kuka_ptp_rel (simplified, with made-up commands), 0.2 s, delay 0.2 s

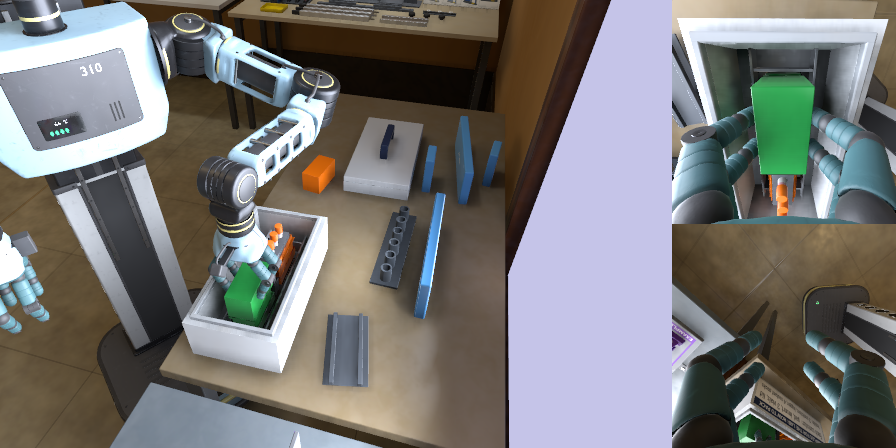R joints 84 64 -81 131 90 -95 -109, 362 -201 190, 0 0 -100, -100 6 0, 41, tips 19 -29 131, 19 29 131, -19 29 131, -19 -29 131. L joints 72 36 -80 102 -104 92 -77, 458 113 115, 0 0 -100, -78 -63 0, 42, tips 19 28 130, 19 -30 131, -19 -30 131, -19 29 131. Torso joints 709. Base. Camera 984 -86 735, -60 45 -66, 60 80 0

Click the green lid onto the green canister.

R: PTP_REL {A1 0.00, A2 -0.04, A3 -0.01, A4 -0.08, A5 0.00, A6 0.00, A7 -0.04}
L: PTP_REL {A1 -0.60, A2 -0.20, A3 -0.48, A4 -0.36, A5 -0.66, A6 -0.74, A7 -0.06}
L: GRIP(27.4)
